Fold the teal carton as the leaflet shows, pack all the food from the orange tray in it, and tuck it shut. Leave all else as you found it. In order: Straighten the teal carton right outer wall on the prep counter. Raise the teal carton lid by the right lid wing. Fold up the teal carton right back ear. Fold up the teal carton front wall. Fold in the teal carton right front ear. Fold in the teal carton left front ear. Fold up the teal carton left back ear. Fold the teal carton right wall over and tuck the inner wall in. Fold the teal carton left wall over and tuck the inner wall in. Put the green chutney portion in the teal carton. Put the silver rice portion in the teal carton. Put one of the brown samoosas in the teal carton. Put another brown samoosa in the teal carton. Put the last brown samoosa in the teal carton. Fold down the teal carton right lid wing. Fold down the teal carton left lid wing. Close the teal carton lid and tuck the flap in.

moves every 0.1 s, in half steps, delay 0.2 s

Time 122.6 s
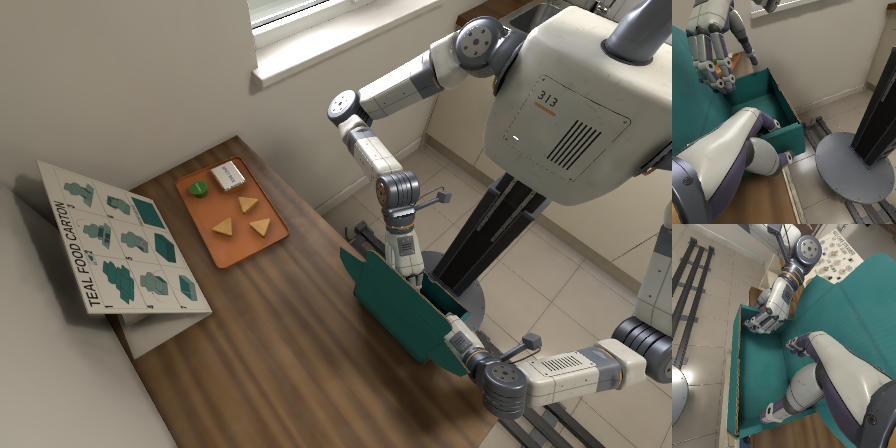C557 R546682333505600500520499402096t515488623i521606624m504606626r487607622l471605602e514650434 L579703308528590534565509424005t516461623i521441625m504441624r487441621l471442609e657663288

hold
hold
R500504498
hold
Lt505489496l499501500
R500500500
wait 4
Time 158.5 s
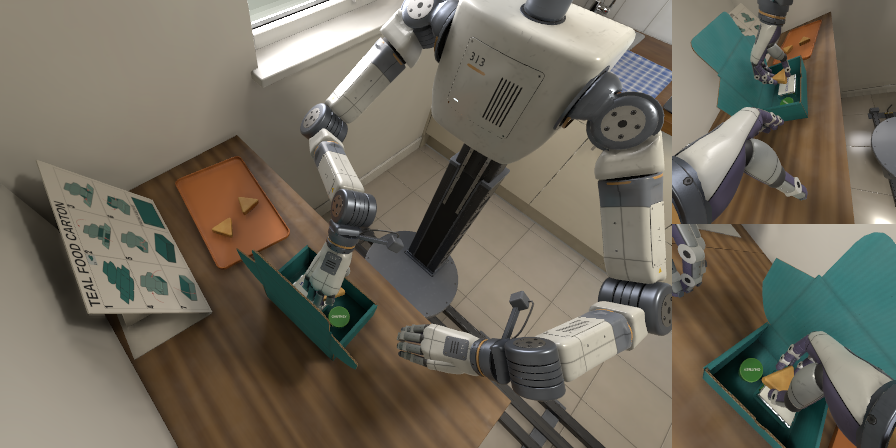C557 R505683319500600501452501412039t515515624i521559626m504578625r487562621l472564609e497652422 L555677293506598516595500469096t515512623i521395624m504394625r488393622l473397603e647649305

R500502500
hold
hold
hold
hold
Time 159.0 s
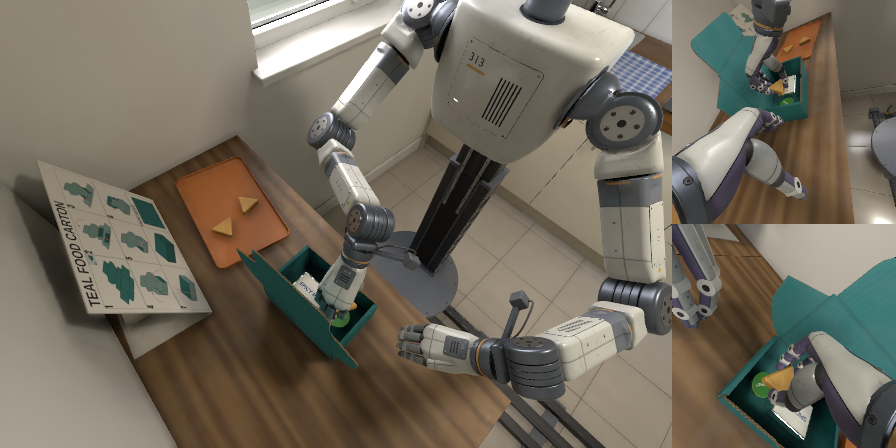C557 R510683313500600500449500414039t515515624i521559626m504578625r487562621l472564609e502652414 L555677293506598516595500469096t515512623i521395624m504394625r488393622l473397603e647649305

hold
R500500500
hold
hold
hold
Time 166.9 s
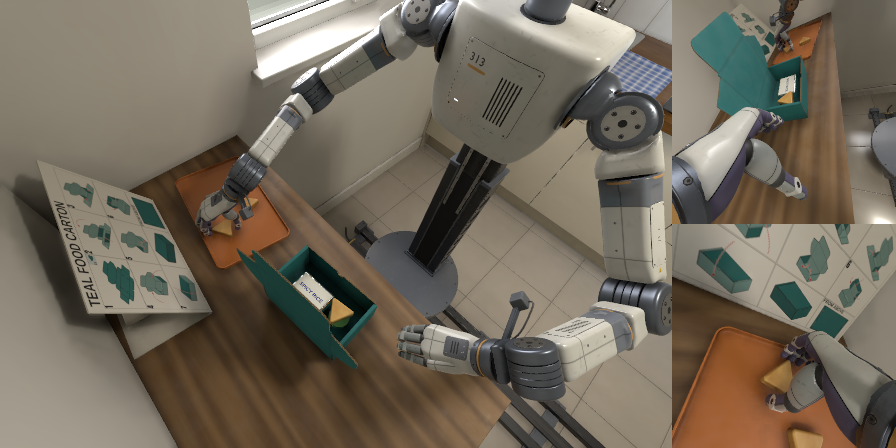C557 R427706377500600500403500476062t516507625i521585626m504584626r488585621l473587609e488650458 L555677293506598516595500469096t515512623i521395624m504394625r488393622l473397603e647649305

Rt500503500i500495500m500495500r500495500l500495500
Rt500503500i500495500m500494500r500495500l500495500
Rt500504500i500495500m500494500r500495500l500495500
Rt500499500i500495500m500500499r500496500l500495500
Ri500494500r500496500l500495500
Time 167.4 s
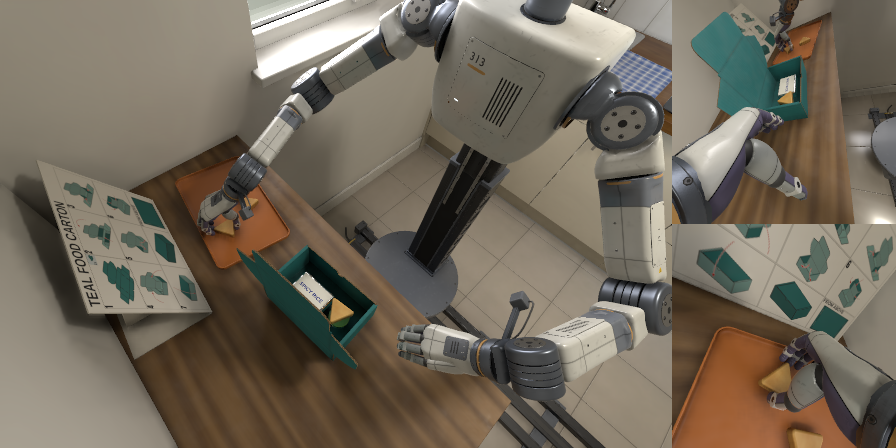C557 R427706377500600500403500476051t515511625i521576626m504577626r488576621l473578609e488650458 L555677293506598516595500469096t515512623i521395624m504394625r488393622l473397603e647649305

Ri500494500r500496500l500495500
Ri500494500r500496500l500495500
Ri500494500r500496500l500495500
Ri500494500r500496500l500495500
Ri500493500r500496500l500495500
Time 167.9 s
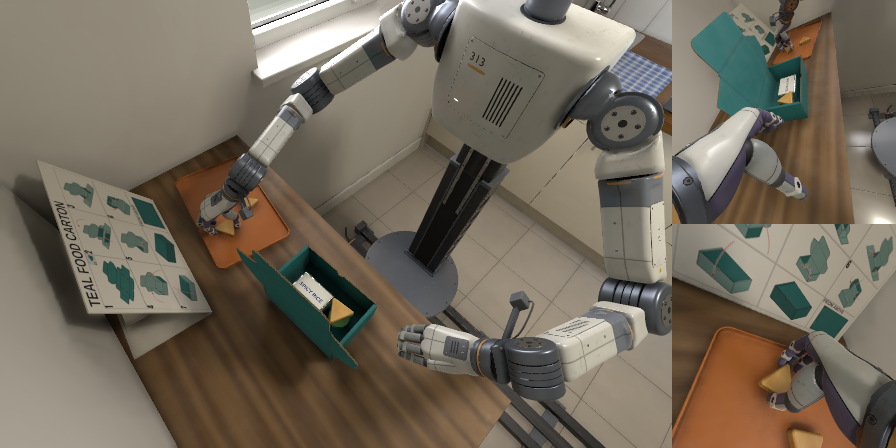C557 R427706377500600500403500476048t515509625i521568626m503577625r488570621l473570609e488650458 L555677293506598516595500469096t515512623i521395624m504394625r488393622l473397603e647649305

Rt500506499i500498499r500498500l500501500
Rt500511499i500499499m501499500
Rt500509499
Rt500509500i500496499m500495500r500498500l500498500
Ri500494499m500493500
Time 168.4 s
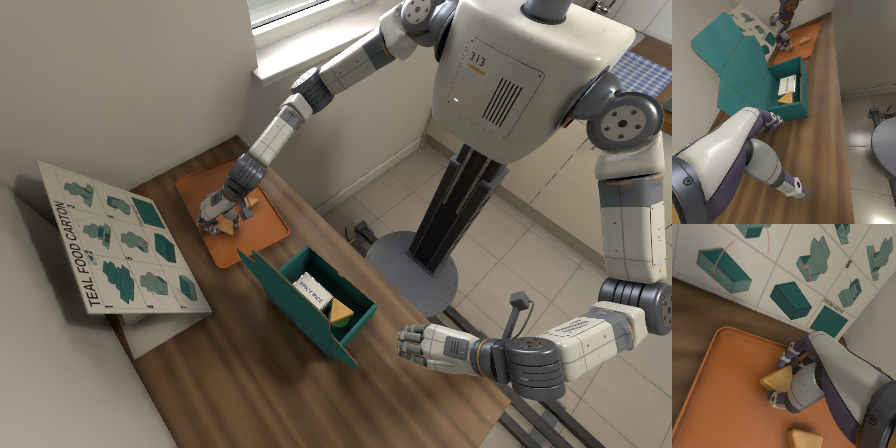C557 R427706377500600500403500476043t515513624i521564625m504578625r488566621l472568609e488650458 L555677293506598516595500469096t515512623i521395624m504394625r488393622l473397603e647649305

Rm500493499r500498500
Ri500496499
hold
R500486500
R500464500
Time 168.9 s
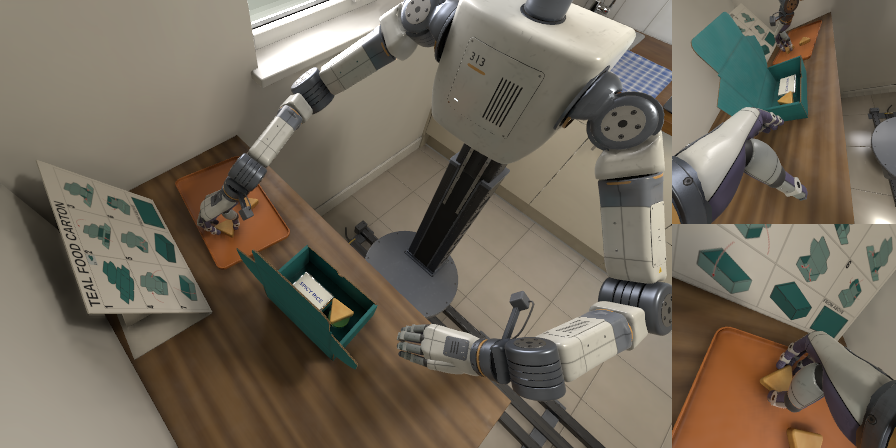C557 R427706377500600500403500476041t515513625i521561625m504577625r488564621l472565609e488650458 L555677293506598516595500469096t515512623i521395624m504394625r488393622l473397603e647649305

R502430498
R508402497500498500500e477470513
R533398488500488500500e478470519
R570414478500474500500
R609448465500460500500
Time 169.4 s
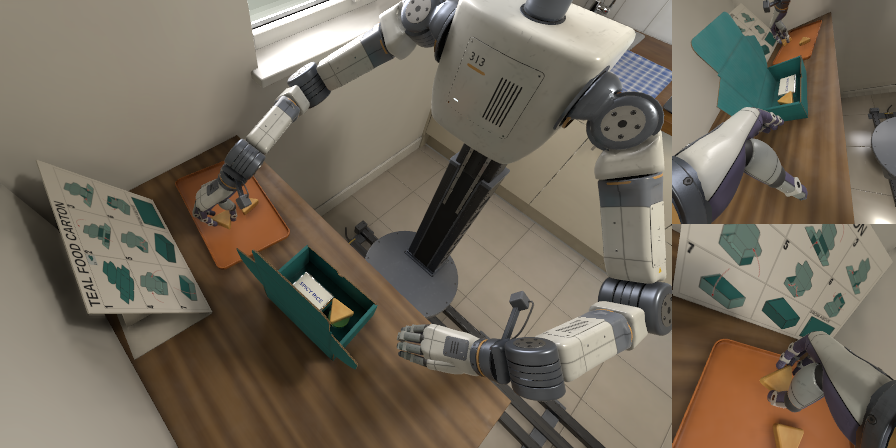C557 R428691377500600500403500475041t515513625i522561625m504577625r488564621l472565609e486647459 L555677293506598517595500469096t515512623i521395624m504394625r488393622l473397603e647649305

R628472461500452500500
R636490456502448500500t501509499i499498500
R633496448502448498500
R623500433500452498500e505512471
R610504421500454498500
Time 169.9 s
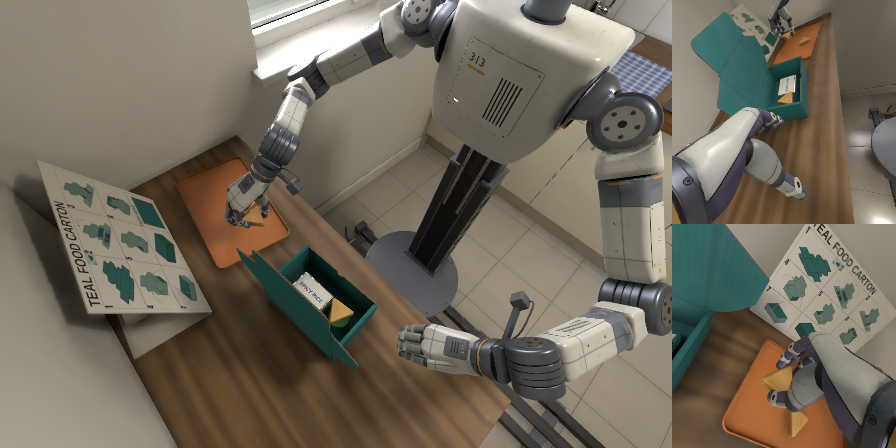C557 R455681368499600500418499443041t515514625i521562626m504577625r488564621l472565609e486646464 L555677293506598516595500469096t515512623i521395624m504394625r488393622l473397603e647649304

R596506408500456498500
R583506400500460498500
R576508394500464500500
R574508393500464500500
R555506419500472500500
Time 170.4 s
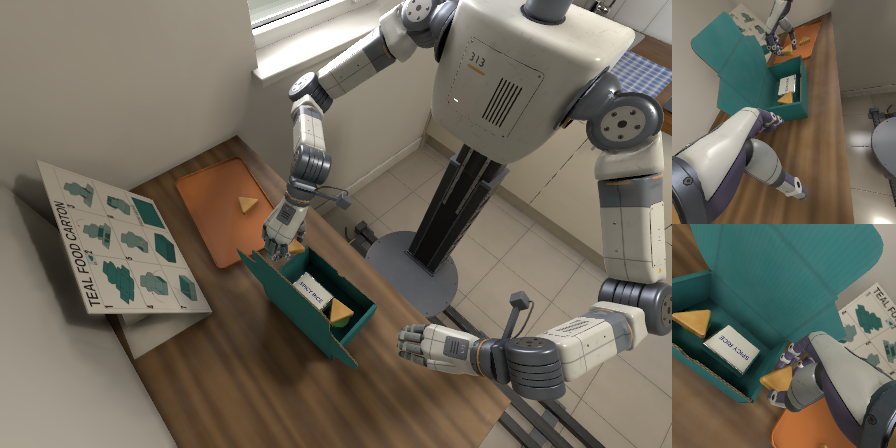C557 R480682346500600500445500417041t516514625i521562626m504577625r488564621l472565609e487649451 L555677293506598516595500469096t515512623i521395624m504394625r488393622l473397603e647649305

R527502459
hold
R498500504498500500500
hold
R498500500t499508499
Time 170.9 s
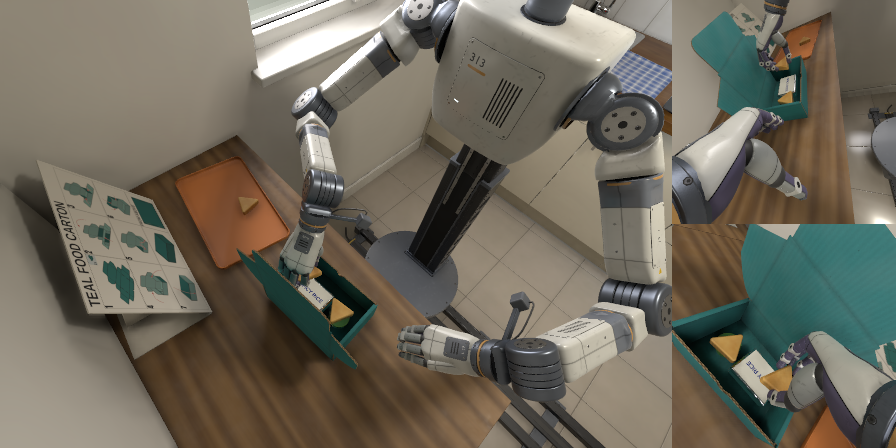C557 R489683333500600501458501409041t516514625i521562626m504577625r488564621l472565609e490650436 L555677293506598517595500469096t515512623i521395624m504394625r488393622l473397603e647649305

hold
hold
hold
hold
R502528502
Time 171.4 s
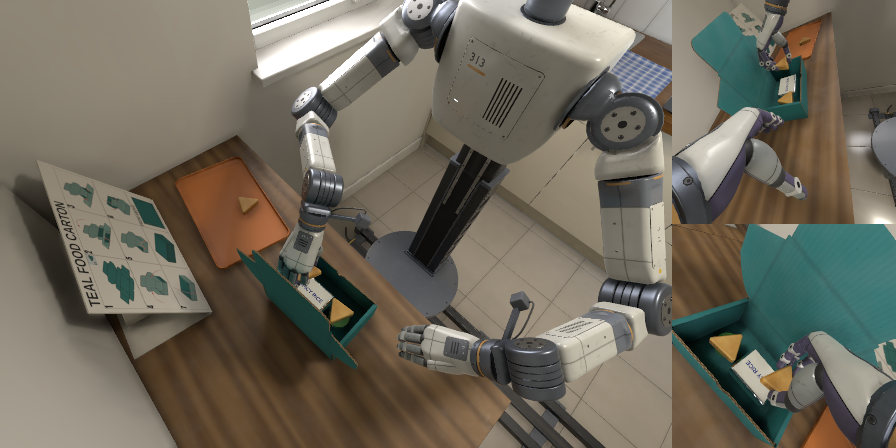C557 R489683333500600500458500409041t515514624i521562626m504577625r488564621l472565609e490650437 L555677293506598517595500469096t515512623i521395624m504394625r488393622l473397603e647649305

R502556502
R502570502e515518510
R500558500500502500500e511512507
R500546500
R502536500
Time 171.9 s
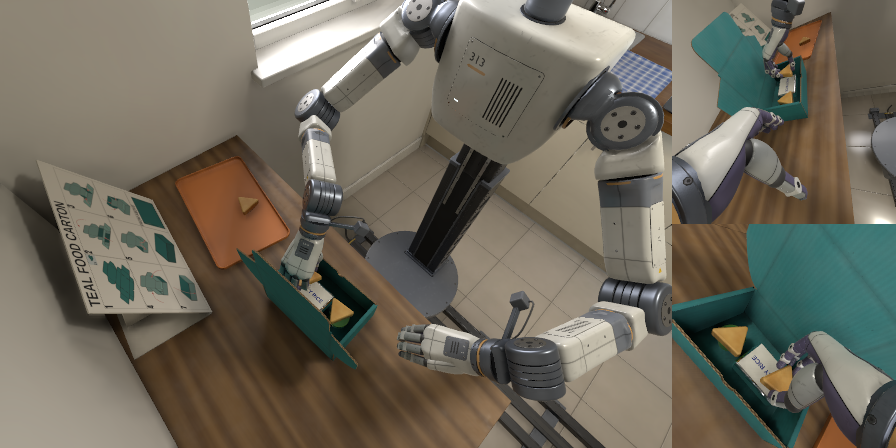C557 R489693333500600500458500409041t515514624i521562626m504577625r488564621l472565609e492653438 L555677293506598516595500469096t515512623i521395624m504394625r488393622l473397603e647649305

R500518500
R500506500
hold
hold
Rt500507499i500498499
Rt500503500i500499500m500498500
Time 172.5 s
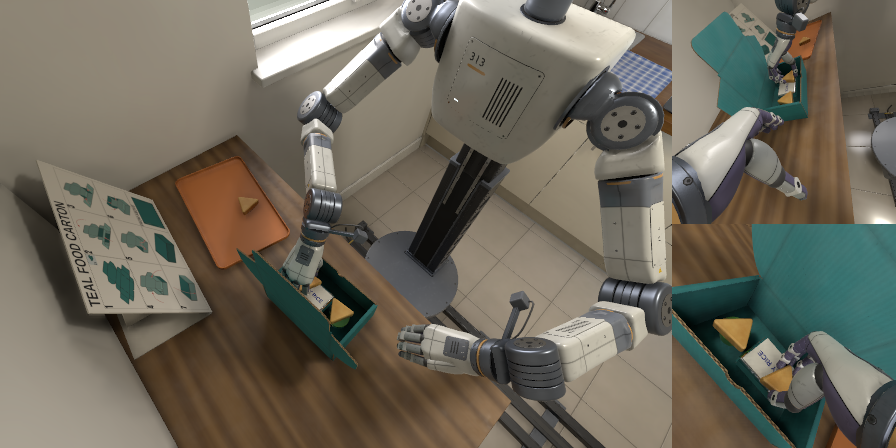C557 R489699333500600500458500409041t515514624i521562626m504577625r488564621l472565609e494655438 L555677293506598517595500469096t515512623i521395624m504394625r488393622l473397603e647649305

Rt500499500i500501500m500501500
Rt500498500i500503500m500503500r500503500l500503500
Rt500496500i500505500m500505500r500505500l500505500
Rt500489500i500520500m500512500r500519500l500519500
Rt500492500i500523500m500510500r500517501l499521500
